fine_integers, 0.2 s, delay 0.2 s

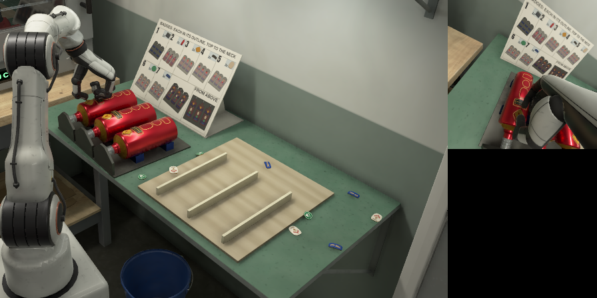R 443 532 104, -21 3 -98, 97 -11 -21, 8, tips 24 45 154, 25 87 156, 9 62 105, -14 57 94, -30 55 84. Base. Camera -172 -921 949, 53 65 -55, 80 -60 7
44314,53240,10400,-22116,-19836,2077,797,2434,4506,15437,2516,8716,15563,902,6151,10516,-1370,5660,9385,-2995,5524,8424,0,0,0

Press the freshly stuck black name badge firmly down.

44967,50154,13877,-22365,-19694,2063,2063,2434,3710,15437,2385,9718,15673,877,6232,10528,-1376,5640,9326,-3039,5548,8399,-1,0,1
